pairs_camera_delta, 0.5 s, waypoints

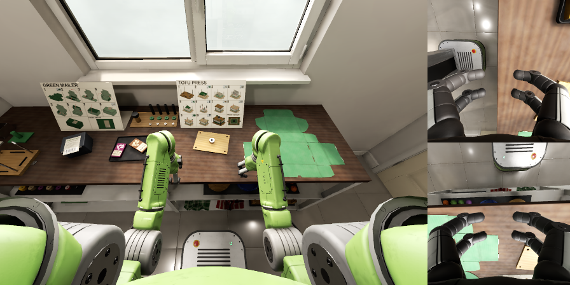R 179 149 712, 0 59 81, -100 0 0, 43, tips 18 -29 131, 18 30 130, -18 30 130, -18 -29 130. L -180 150 712, 0 59 81, 0 -81 59, 44, tips 18 30 131, 18 -30 130, -18 -30 130, -18 30 130. Base. Head 0 54. Camera 765, 0 -59 -81

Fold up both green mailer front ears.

R: position x=+1 y=+0 z=+0 grip=+1 thumb thumb_x=+0 thumb_y=-1 thumb_z=-1 index index_x=+0 index_y=+0 index_z=+0 middle middle_x=+0 middle_y=+0 middle_z=+0 ring ring_x=+0 ring_y=+0 ring_z=+0 | L: position x=+1 y=+0 z=+0 grip=-1 thumb thumb_x=+0 thumb_y=-1 thumb_z=+0 index index_x=+0 index_y=+1 index_z=+1 middle middle_x=+0 middle_y=+1 middle_z=+1 ring ring_x=+0 ring_y=-1 ring_z=+1 | base forward=+30 left=-152 turn_left=-0.7
